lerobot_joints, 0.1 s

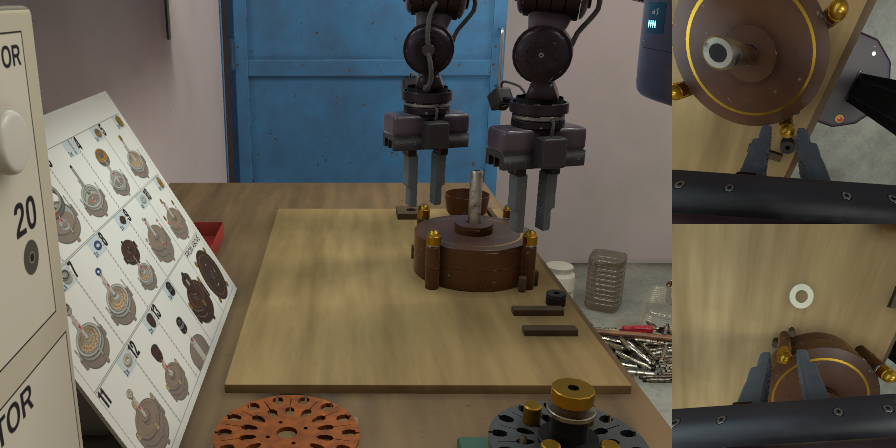R joints 103 23 -113 106 -70 7 66, 431 -67 940, 0 -1 -100, -96 -27 0, 26. L joints 119 16 -125 131 -53 6 -57, 310 61 942, 0 0 -100, -96 -26 0, 26. Torso joints 761. Base. Camera 552 954 1214, 0 -96 -29, -100 0 0
{"right_j1.pos": 103.4, "right_j2.pos": 22.8, "right_j3.pos": -112.7, "right_j4.pos": 106.3, "right_j5.pos": -70.2, "right_j6.pos": 6.6, "right_j7.pos": 66.5, "right_grip.pos": 24, "left_j1.pos": 119.4, "left_j2.pos": 16.1, "left_j3.pos": -124.7, "left_j4.pos": 130.9, "left_j5.pos": -53.0, "left_j6.pos": 5.7, "left_j7.pos": -56.8, "left_grip.pos": 23, "t1.pos": 761.3, "forward.pos": 0.0, "left.pos": 0.0, "turn_left.pos": 0.0}

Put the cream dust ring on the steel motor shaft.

{"right_j1.pos": 107.7, "right_j2.pos": 24.4, "right_j3.pos": -115.5, "right_j4.pos": 110.1, "right_j5.pos": -68.6, "right_j6.pos": 7.0, "right_j7.pos": 54.0, "right_grip.pos": 44, "left_j1.pos": 121.4, "left_j2.pos": 21.3, "left_j3.pos": -125.9, "left_j4.pos": 131.5, "left_j5.pos": -54.1, "left_j6.pos": 7.4, "left_j7.pos": -54.5, "left_grip.pos": 34, "t1.pos": 760.6, "forward.pos": -0.1, "left.pos": 0.0, "turn_left.pos": 0.0}
